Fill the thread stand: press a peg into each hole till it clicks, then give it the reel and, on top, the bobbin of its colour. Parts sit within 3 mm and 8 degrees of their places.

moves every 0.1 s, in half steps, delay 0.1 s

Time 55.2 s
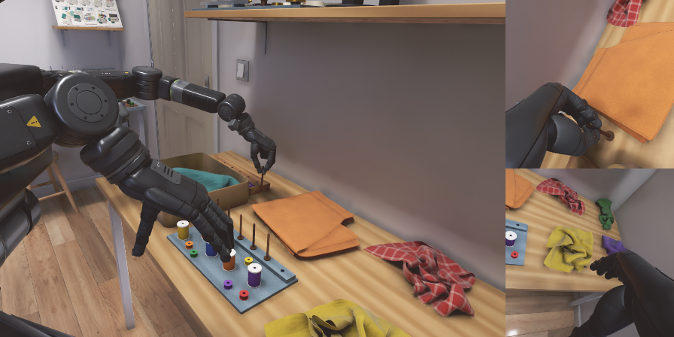C523 R480573351500600500599500514096t515488623i521606624m504606625r487607622l472604602e407538286 L512608513500600500400500505000t515461624i524448625m506451625r490460564l479461558e413547537

L485502610500490500500
L486506604500492500500
L488512585500494500500
L488520567
L493520537500498500500
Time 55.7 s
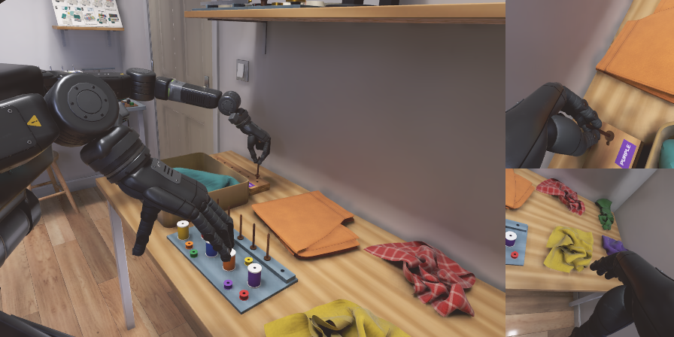C523 R480573351500600500599500514096t515488623i521606624m504606625r487607622l472604602e407538286 L509611536500600500400500499000t515461624i524448625m506451625r490460564l479461558e408549541

L496518520
L499510506
hold
hold
hold
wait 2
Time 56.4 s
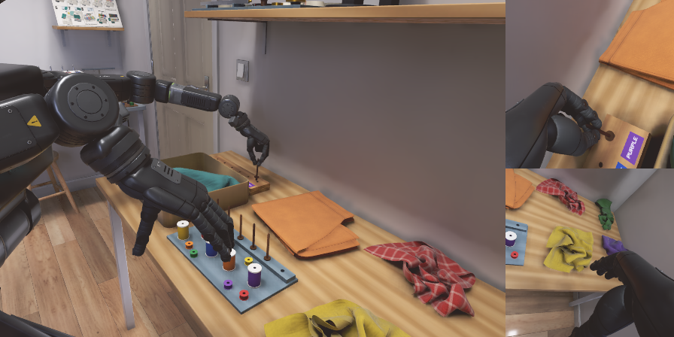C523 R480573351500600500599500514096t515488623i521606624m504606625r487607622l472604602e407538286 L508614539500600500400500498000t515461624i524448625m506451625r490460564l479461558e408551541

hold
L497498496
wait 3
L503500504
L508504507
L506506506
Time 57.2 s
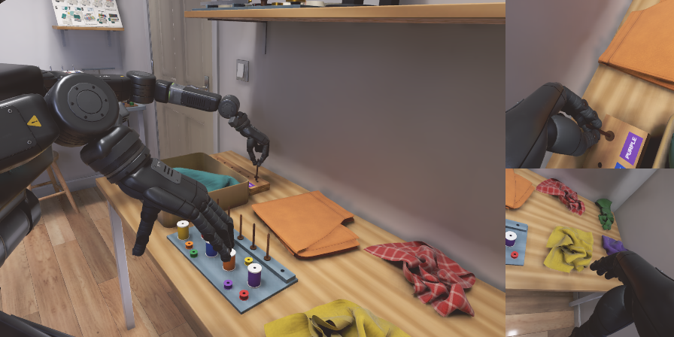C523 R480573351500600500599500514096t515488623i521606624m504606625r487607622l472604602e407538286 L509614539500600500400500498000t515461624i524448625m506451625r490460564l479461558e408551540

L502508501
L498506499
L498506499
hold
hold
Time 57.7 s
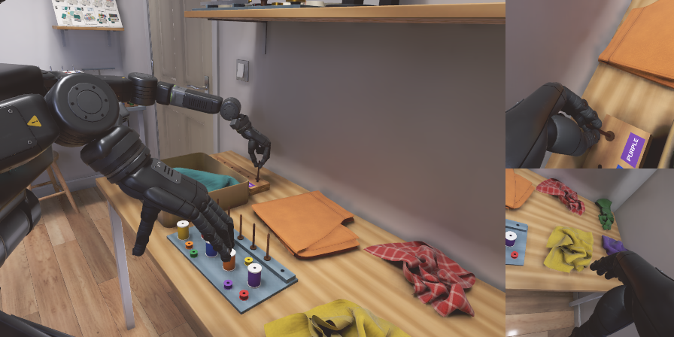C523 R480573351500600500599500514096t515488623i521606624m504606625r487607622l472604602e407538286 L510616539500600500400500498000t515461624i524448625m506451625r490460564l479461558e409552540

hold
hold
hold
L497500501
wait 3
L493500501
L488504500
L488520500
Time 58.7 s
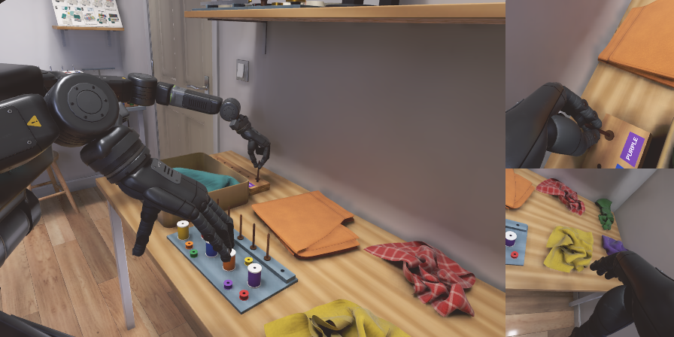C523 R480573351500600500599500514096t515488623i521606624m504606625r487607622l472604602e407538286 L509617540500600500400500498000t515460624i524448625m506452625r490460564l479461558e408552540

L494534499e502510496
L498544499e507514492
L500540500m500499500
L497536501m500501500
L497526501m500499500
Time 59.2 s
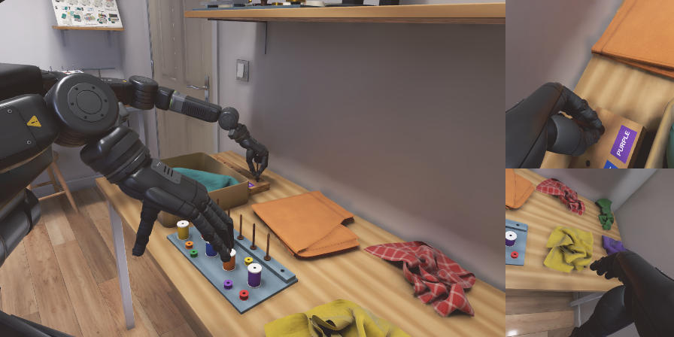C523 R480573351500600500599500514096t515488623i521606624m504606625r487607622l472604602e407538286 L508626540499600500400499498000t515460624i524449625m506451625r490460564l479461558e409556539

L496524500
L493528501
L491532504
L490534506m500501501
L490534506
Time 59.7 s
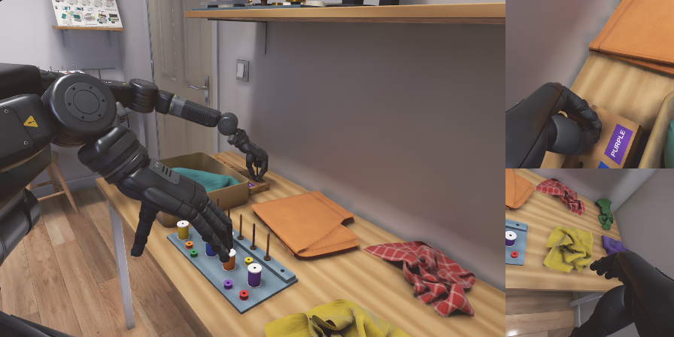C523 R479573351500600500599500514096t515488623i521606624m504606625r487607622l472604602e407538286 L508630539501600500400501498000t515460624i524449625m506452624r490460564l479461558e409558538

L491526504m500499500
L491518504m500500501
L492510502
L494510503m500499500
hold
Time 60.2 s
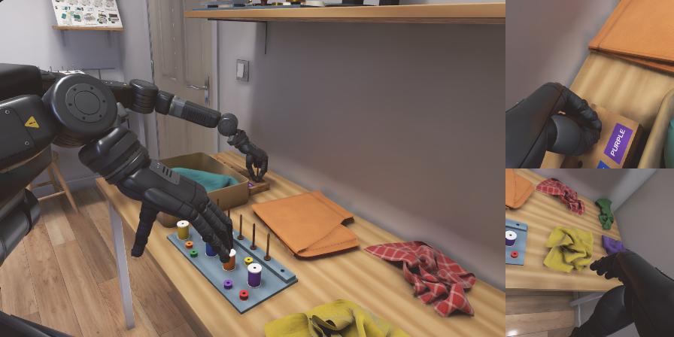C523 R480573351500600500599500514096t515488623i521606624m504606625r487607622l472604602e407538286 L508630539501600500400501498000t515460624i524449625m506452625r490460564l479461558e409558539

hold
Lt500499500
hold
L494502503t500501500i500499500m500498500
L494490503t500505500i500494501m500492501r500500501l500500501
L496468503t500510501i501488501m500486501
L499440502t500511500i500487500m500486500r500500502
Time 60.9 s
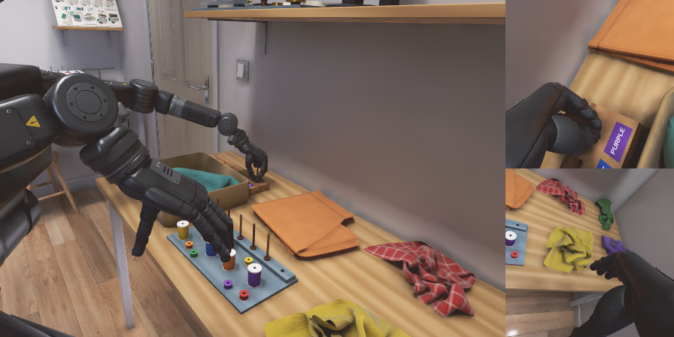C523 R480573351500600500599500514096t515488623i521606624m504606625r487607622l472604602e407538286 L507629540499600500400499498002t515463624i524445626m506446625r490460565l479461559e409557539

L499412497t500508500i499490499r500500501e491456513
L498396492i499495500m500496500e488448514
L500404466i499499500
L502438430500498500500
L506468398i500501500
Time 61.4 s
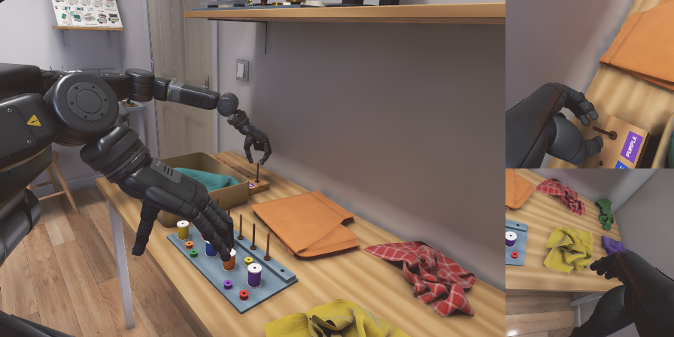C523 R480573351500600500599500514096t515488623i521606624m504606625r487607622l472604602e407538286 L508609536500600500400500498023t515472624i524434625m506434625r490460566l478461559e407547542

L507486383
L506494380e533488477
L505498382e535488474
L505498382500498500500
L504500384
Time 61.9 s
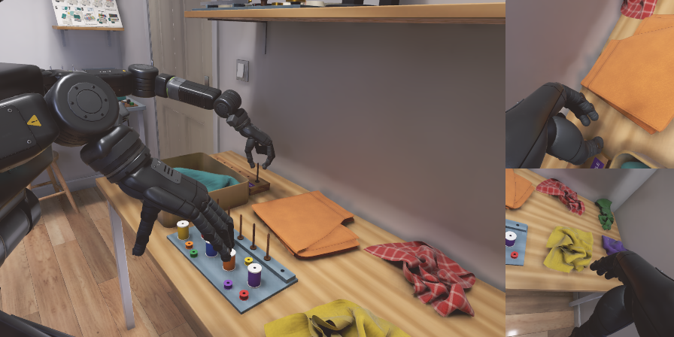C523 R480573351500600500599500514096t515488623i521606624m504606625r487607622l472604602e407537286 L510606508500600500400500497023t515472624i524434625m506434625r490460566l478461559e414545536

L505498382
L504498384e545496456
L504498384e549496449
L504498384500498500500e551496441
L506498385e548500437
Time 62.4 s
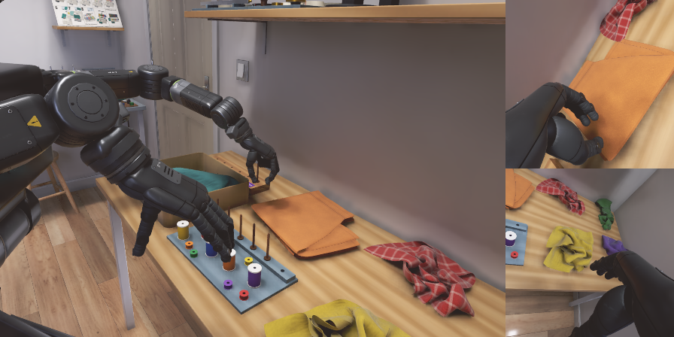C523 R480573351500600500599500514096t515488623i521606624m504606625r487607622l472604602e407538286 L511606479500600500400500496023t515472624i524434625m506434625r490460566l478461559e426544524

L506498385e550502429
L506498385e548504426
L504498384e542504423
L505498387498498499500e542504416
L504500388e536504413
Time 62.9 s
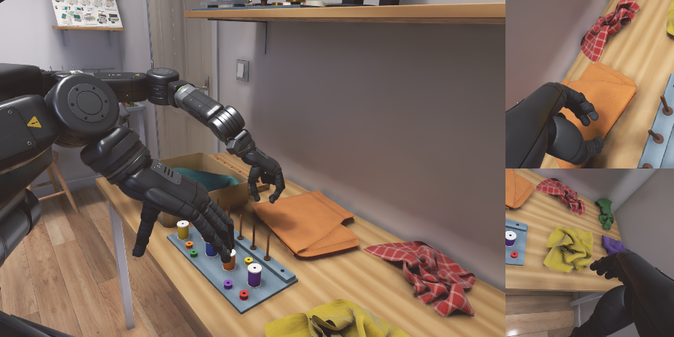C523 R480573351500600500599500514096t515488623i521606624m504606625r487607622l472604602e407537286 L513606450500600500400500495023t515472624i524434625m506434625r490460566l478461559e437545506

L502506401
L502512417
L502520442
L500522466
L499516486
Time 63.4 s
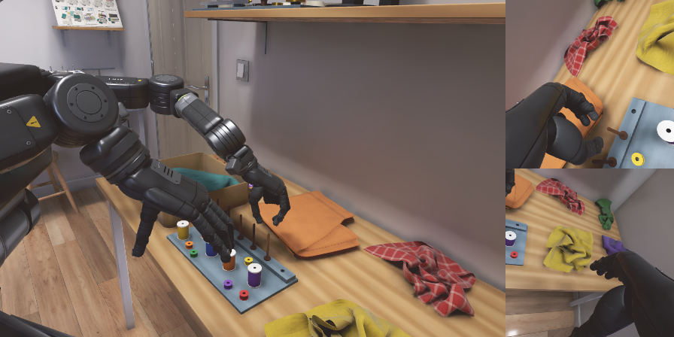C523 R480573351500600500599500514096t515488623i521606624m504606625r487607622l472604602e407537286 L514610429500600500400500494023t515472624i524434625m506434625r490460566l478461559e442548490

hold
hold
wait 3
L498498504
hold
hold
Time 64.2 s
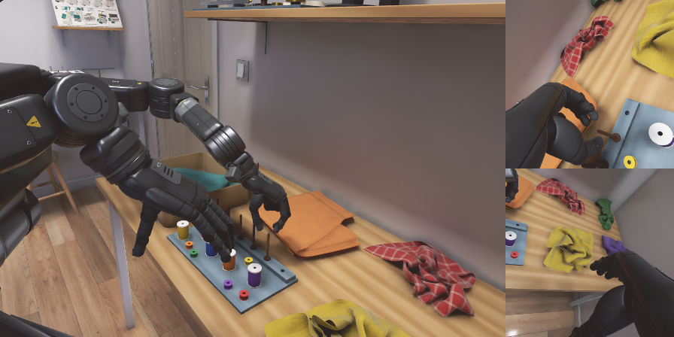C523 R480573351500600500599500514096t515488623i521606624m504606625r487607622l472604602e407537286 L514611428500600500400500494023t515472624i524434625m506434625r490460566l478461559e442549490

hold
L497520501t500495500i500505500m500505500
L497542501
L497550501i500506500m500505500e501522489
L499536502t500496500i500506500m500506500
L499518502501498498500t500496500i500506500m500505500
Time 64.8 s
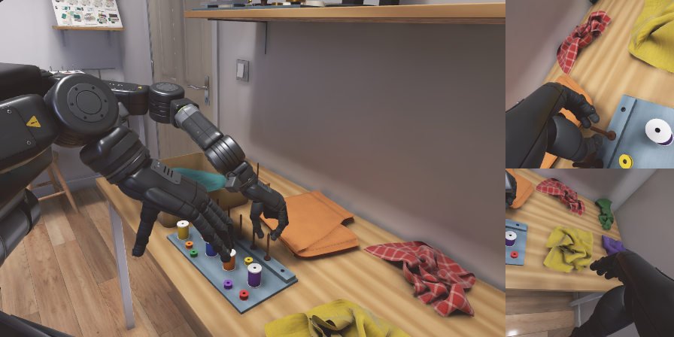C523 R480574351500600500599500514096t515488623i521606624m504606625r487607622l472604602e407538286 L514619428500600500400500495013t515468624i524440626m506439626r490460566l478461559e442553489

Lt500496500i500506500m500506500
Lt500496500i500506500m500506500
L496498503t500496500i500505500m500506500
Lt500496500
Lt499495500
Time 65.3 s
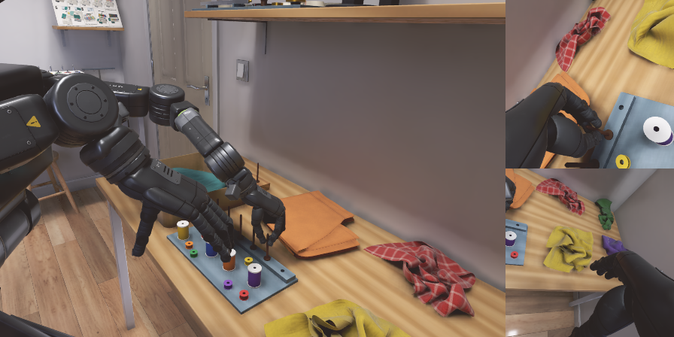C523 R480573351500600500599500514096t515488623i521606624m504606625r487607622l472604602e407538286 L514621428500600500400500494000t516462624i524448626m506448626r490460566l478461559e442553488

Lt500499499i499503499m500501499
L499490502r500500499
L499476502l501500499
L499458502
L497446501
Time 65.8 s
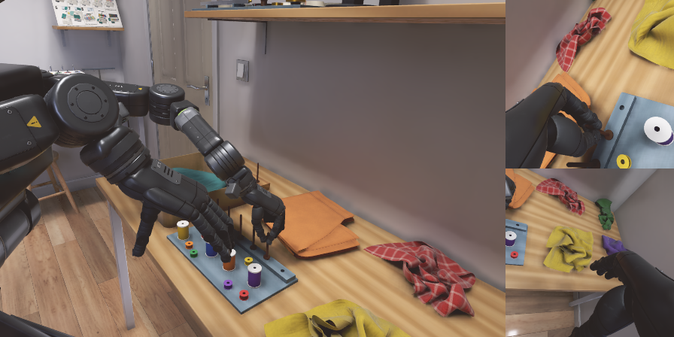C523 R480573351500600500599500514096t515488623i521606624m504606625r487607622l472604602e407538286 L514618428500600500400500494000t515462624i524450626m506450625r490460565l479461559e442551489

L495436518t500499500r500499499
L492424544500502500500
L491428575e480456569
L487446598500504500500e473464583
L485470610e465478588
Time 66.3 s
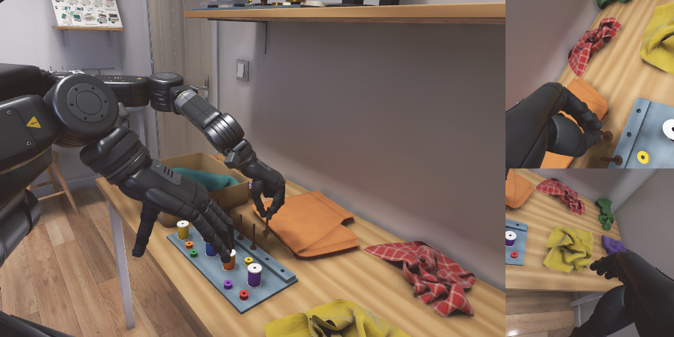C523 R480573351500600500599500514096t515488623i521606624m504606625r487607622l472604602e407537286 L513603438501600500400501494000t515462624i524450626m506450625r490459564l479461558e439543501

L485484615e457490591
L485486615499502502500e453494586
L483488614499504502500e452498579
L484490617e447496576
L485488615500502500500e446496569
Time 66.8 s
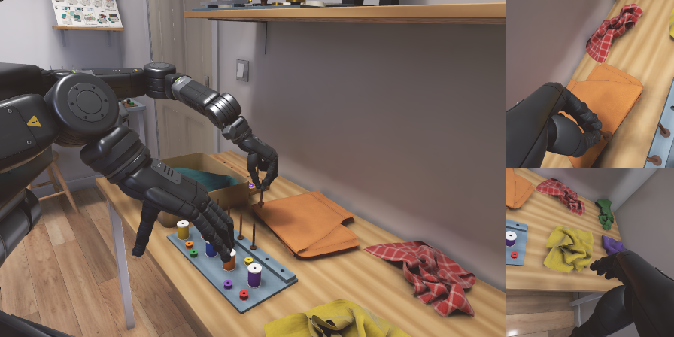C523 R480574351500600500599500514096t515488623i521606624m504606625r487607622l472604602e407538286 L510599465500600500400500497000t515462624i524450626m506450625r490459564l479461558e427541523

L485488615500502500500e445496563
L485488615500504500500e442496560
L484488617
L484488617500502500500
L485488615500502500500
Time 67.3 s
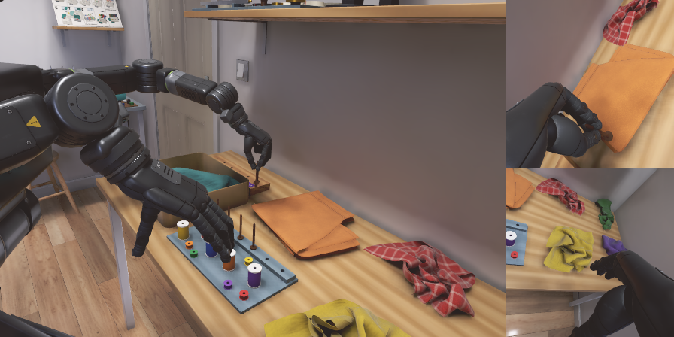C523 R480573351500600500599500514096t515488623i521606624m504606625r487607622l472604602e407538286 L507596494500600500400500500000t515462624i524450626m506450625r490459564l479461558e414541537

L485488615
L485488615500504500500
L484488617e458498527
L485490615e463496521
L485490615501502498500
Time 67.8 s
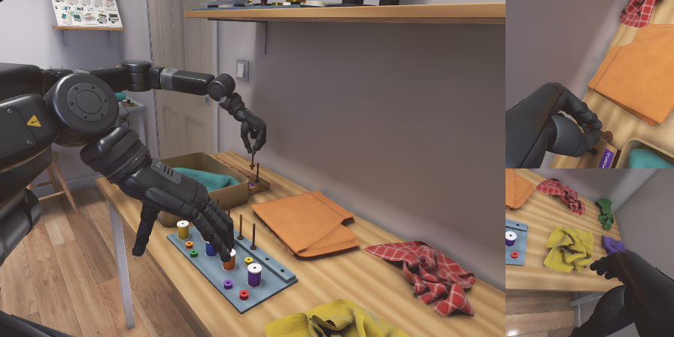C523 R480573351500600500599500514096t515488623i521606624m504606625r487607622l472604602e407537286 L503594522500600500400500502000t515462624i524450626m506450625r490459564l479461558e402541544

L486498613501504498500
L484512612
L487536594
L490566563
L494580531502502501500
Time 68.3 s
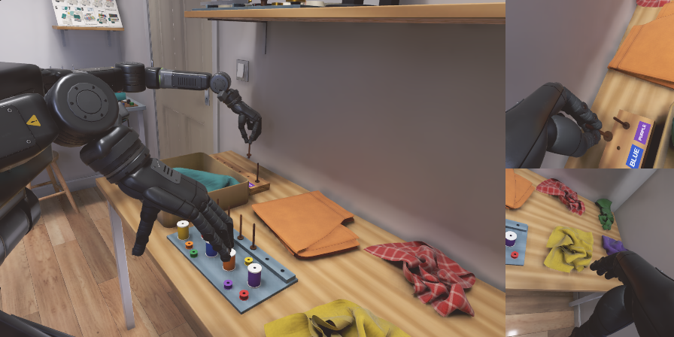C523 R480573351500600500599500514096t515488623i521606624m504606625r487607622l472604602e407537286 L500598548500600500400501503000t515462624i524450626m506450625r490459564l479461558e398546546

L499576511
L499558502e509518496
L498540499
L498520499
hold
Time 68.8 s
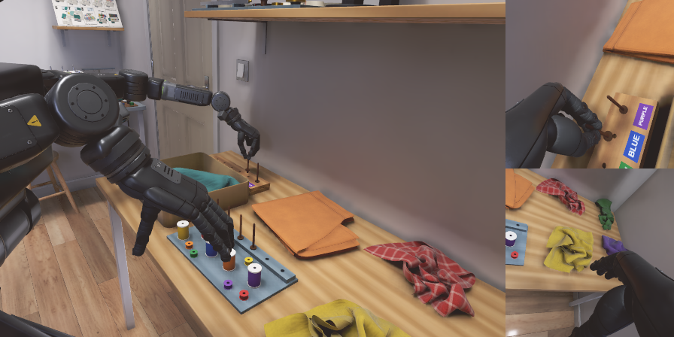C523 R480573351500600500599500514096t515488623i521606624m504606625r487607622l472604602e407538286 L500614551500600500400500504000t515462624i524450626m506450625r490459564l479461558e400551545

hold
L498498499
hold
hold
hold
L499498497
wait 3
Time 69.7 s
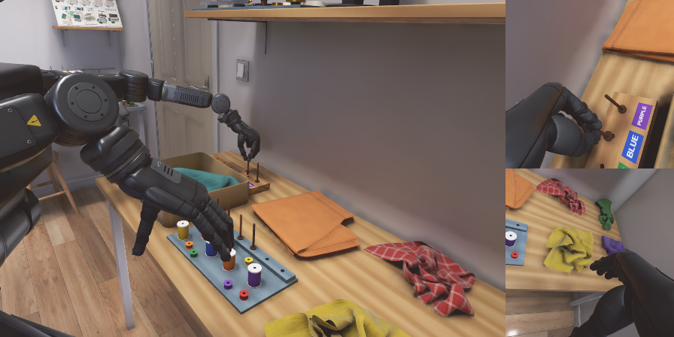C523 R480573351500600500599500514096t515488623i521606624m504606625r487607622l472604602e407538286 L500614550500600500400500504000t515462624i524450626m506450625r490459564l479461558e400551545

L500500496
L503504495
L502506496
L500508500
L500508500
L498506499
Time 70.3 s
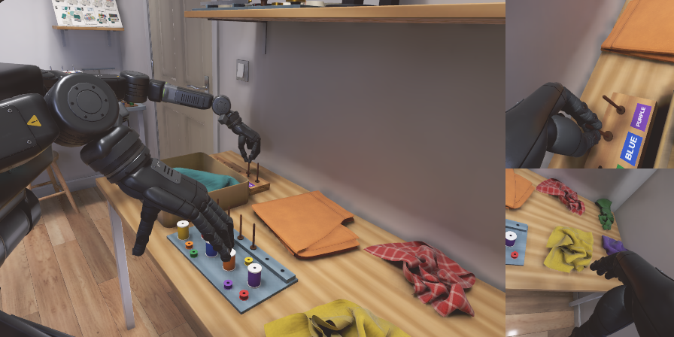C523 R480573351500600500599500514096t515488623i521606624m504606625r487607622l472604602e407538286 L501616550500600500400500504000t515462624i524450626m506450625r490459564l479461558e401552545

L498502499
hold
hold
hold
L495500504
L493502508
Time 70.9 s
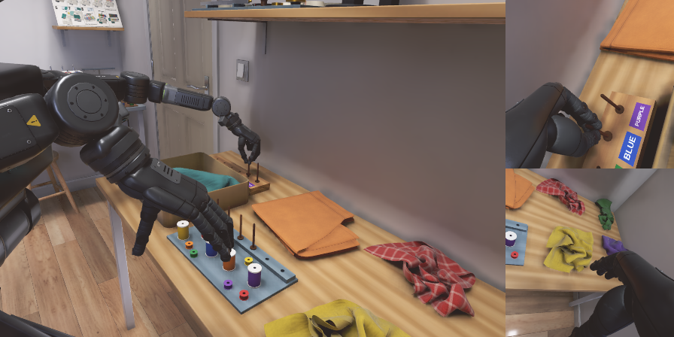C523 R480573351500600500599500514096t515488623i521606624m504606625r487607622l472604602e407538286 L500617550500600500400500504000t515462624i523450626m506450625r490459564l479461558e401552545

L493518508
L496534503
L498544499
L498540499
L498534499
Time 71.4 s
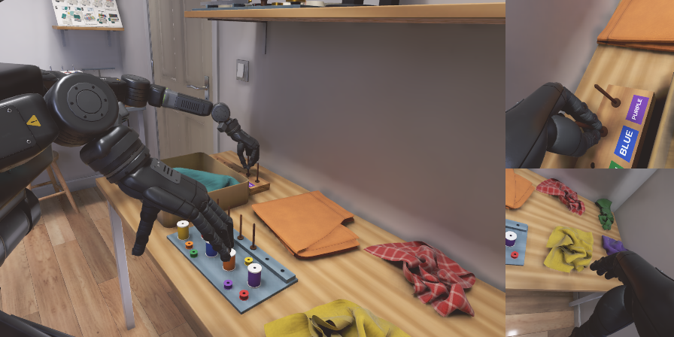C523 R480573351500600500599500514096t515488623i521606624m504606625r487607622l472604602e407538286 L500625551500600500400500504000t515461624i523451625m506450625r490459564l479461558e401556544

L497528501
L496526500i500500499
L495526502i500500499
L492530502i500499500
L491532504i500500501
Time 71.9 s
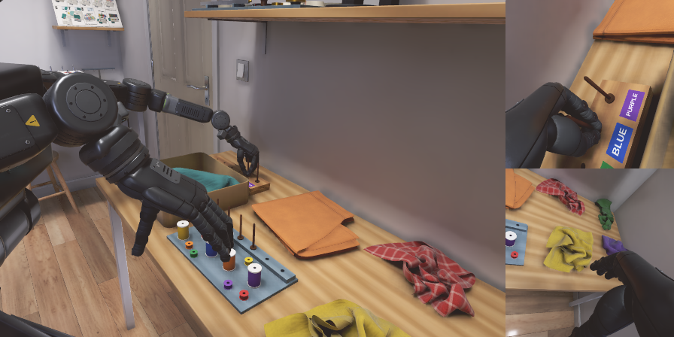C523 R479573351500600500599500514096t515488623i521606624m504606625r487607622l472604602e407538286 L500630551501600500400501504000t515461624i523451624m506450624r490459564l479461558e402559543

L491526504
hold
L494518503500500504500
L495510502
hold
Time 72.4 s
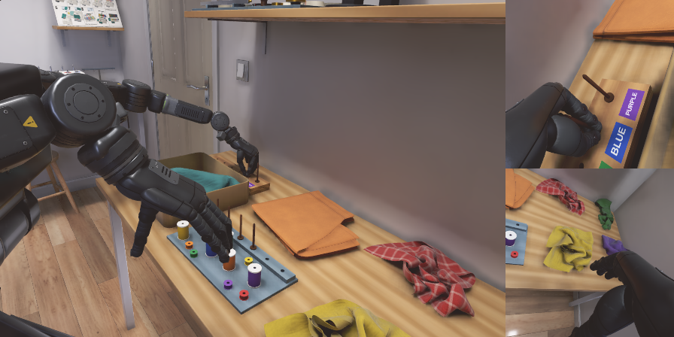C523 R479573351500600500599500514096t515488623i521606624m504606625r487607622l472604602e407538286 L500630551501600500400501504000t515462624i523452625m506450625r490459564l479461558e402559543

L495508502
hold
hold
L495496502e499490502
L495480502t500501500i501495501m500497501e497482505
L497452501t500507500i501490501m500490500r500500501l500500501e492472510
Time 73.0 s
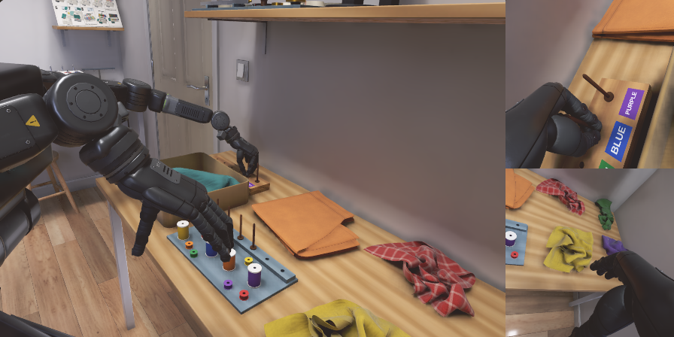C523 R480573351500600500599500514096t515488623i521606624m504606625r487607622l472604602e407537286 L499629551500600500400500504000t515462624i524449626m506449625r490459564l479461558e402557543

L500426500t500510500i500485500m500486500r500500502
L498402495i500486499m500487500
L498396483t500505500m500493500l500500501
L501418448i500497499
L503452411500498500500e496470503
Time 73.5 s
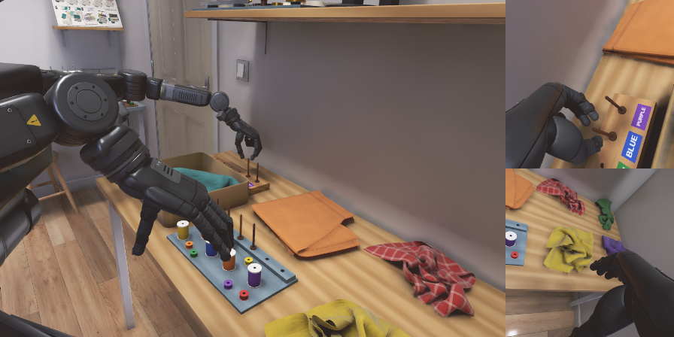C523 R480573351500600500599500514096t515488623i521606624m504606625r487607622l472604602e407537286 L499609547500600500400500504023t515471624i524434625m506434625r490459566l479461560e398549546

L505480387e506478497
L505490382500496500500e518484492
L506498380e528492486
L505498382500496500500e536494481
L505498382e540496476
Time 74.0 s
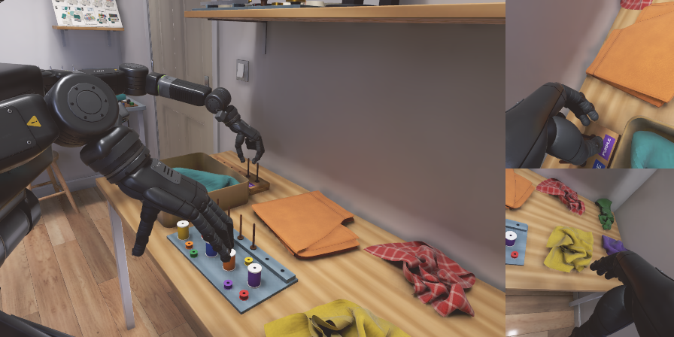C523 R480573351500600500599500514096t515488623i521606624m504606625r487607622l472604602e407538286 L501606519500600501400500501023t515472624i524434625m506434625r490459566l479461560e403545544

L505498382498496499500e545498472
L505500382e547500469
L505498382498496499500e552500463
L504498384e555500457
L504498384499496502500e560502449
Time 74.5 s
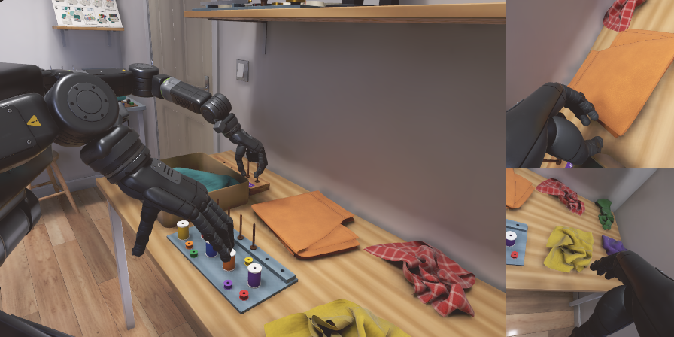C523 R480573351500600500599500514096t515488623i521606624m504606625r487607622l472604602e407538286 L503606490501600500400501498023t515472624i524434625m506434625r490459566l479461560e415545536

L504498384e558502445
L504498384500498500500e559502439
L504500384500498500500e557502433
L504498384500496500500e556504428
L505500387e554504422
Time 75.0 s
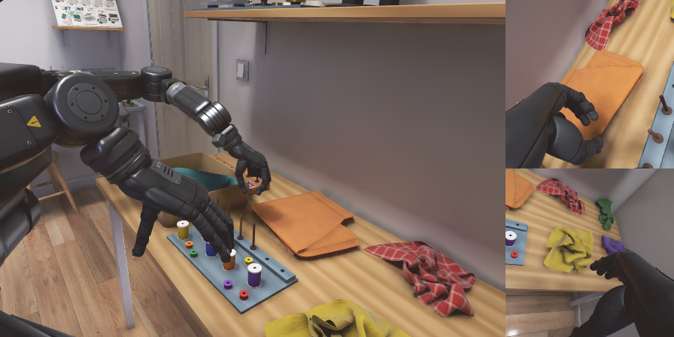C523 R480573351500600500599500514096t515488623i521606624m504606625r487607622l472604602e407537286 L504606461500600500400500496023t515472624i524434625m506434625r490459566l479461560e429545520

L504504393500496500500e548508421
L502510410e539510430
L501514428e527512442
L500520454
L499518477
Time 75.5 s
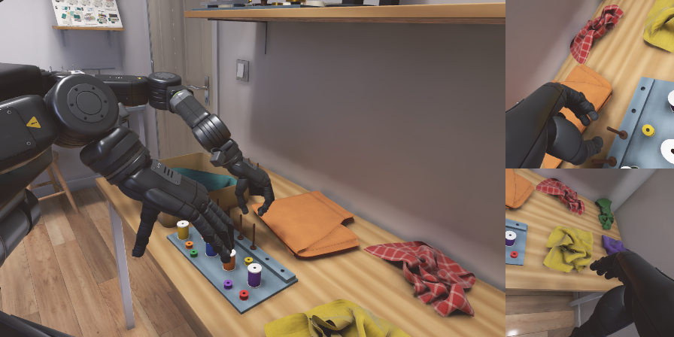C523 R480573351500600500599500514096t515488623i521606624m504606625r487607622l472604602e407537286 L505609439500600500400500494023t515472624i524434625m506434625r490459566l479461560e438548504

L498514492
hold
hold
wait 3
L498496504
L499496506
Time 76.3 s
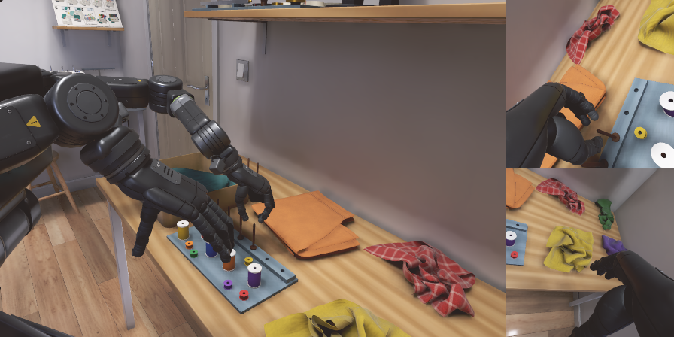C523 R480573351500600500599500514096t515488623i521606624m504606625r487607622l472604602e407537286 L505611438500600500400500494023t515472624i524434625m506434625r490459566l479461560e438549503

hold
L498498504
hold
hold
L497522501t500495500i500503500m500505500
L498542499
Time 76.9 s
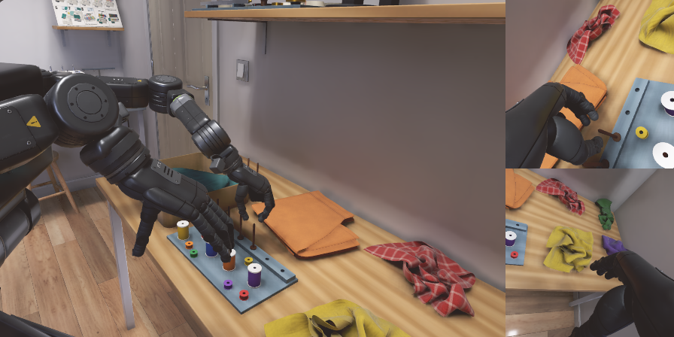C523 R480573351500600500599500514096t515488623i521606624m504606625r487607622l472604602e407537286 L506612439500600500400500494021t515471624i524435625m506435625r490459566l479461560e438550504

L498550499t500495500i500503500m500505500
L498538499t500496500i500504500m500505500
L497522501t500497500m500505500
Lt500497500i500504500m500505500
Lt500496500i500504500m500505500
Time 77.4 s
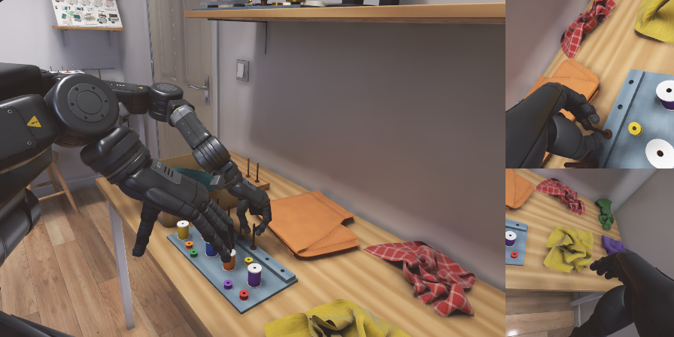C523 R480573351500600500599500514096t515488623i521606624m504606625r487607622l472604602e407537286 L505621438500600500400500494008t515465624i524440625m506443625r490459566l479461560e438555502

Lt500496500i500504500m500505500
Lt500496500i500504500m500505500
Lt500496500i500504500
Lt500496500i500504500
L499490502t500498500i500505500
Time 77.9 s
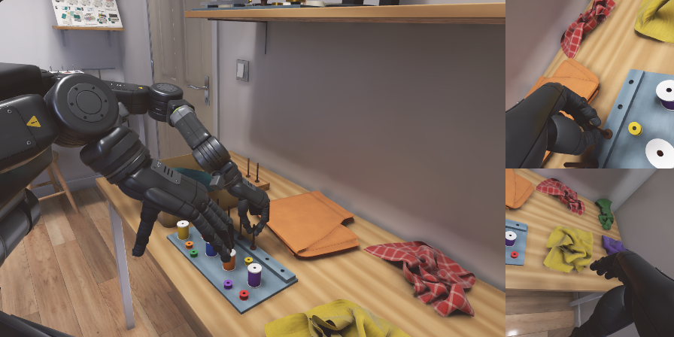C523 R480573351500600500599500514096t515488623i521606624m504606625r487607622l472604602e407537286 L505621438500600500400500494000t515460625i524446625m506449626r490459566l479461560e438555502

L499476502i499500500r500500499l500500499e502482501
L499460502e503472504
L497446501t500498499i499500499m500503499e502468505
L496430511r500500499e497464514
L495412527e489454528
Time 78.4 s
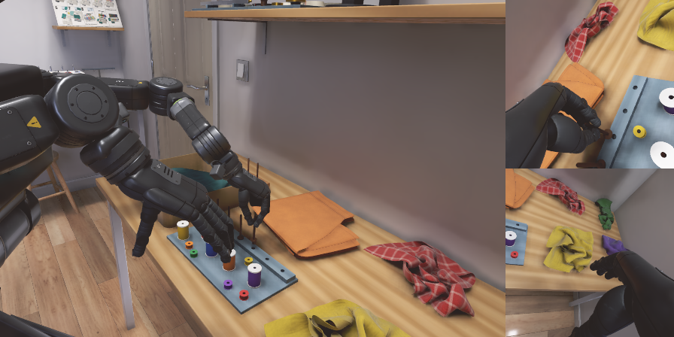C523 R480573351500600500599500514096t515488623i521606624m504606625r487607622l472604602e407538286 L505611439500600500400500494000t515459624i524446625m506451625r490459565l479461559e438549504

L492414557i500501500l500500499e477454551
L488436585e464466569
L487462607e453480581
L486482618e445490584
L486490618e443498578
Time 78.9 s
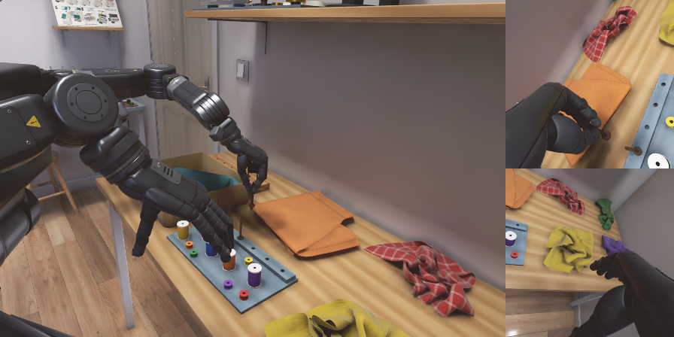C523 R480573351500600500599500515096t515488623i521606624m504606625r487607622l472604602e407537286 L503598459500600500400500494000t515459624i524446626m506451625r490459565l478461558e429541520

L484494617500502500500e439498574
L484494617e437500568
L485492619e437498561
L483494618e435500556
L486492618e436500549
